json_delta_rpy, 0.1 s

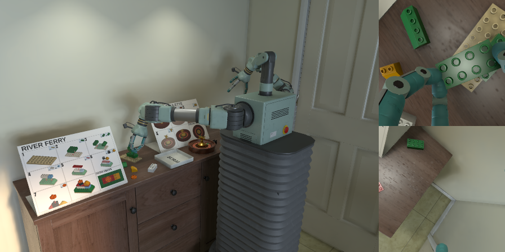R 528 -376 343, 57 10 -82, 18 -98 0, 142, tips 0 -82 147, 71 41 147, -71 41 147. L 590 421 78, 4 39 -92, 98 -17 -3, 39, tips 0 67 146, 6 -5 146, -4 -6 147. Base. Camera -763 1183 728, 71 -63 -32, -66 -75 1

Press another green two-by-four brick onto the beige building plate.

{"right": {"position": {"x": 0.2, "y": -0.4, "z": -0.2}}, "left": {"position": {"x": 4.9, "y": -0.3, "z": -3.3}, "rotation": {"roll": 1.9, "pitch": -0.6, "yaw": 5.7}, "grip": 0.33}}
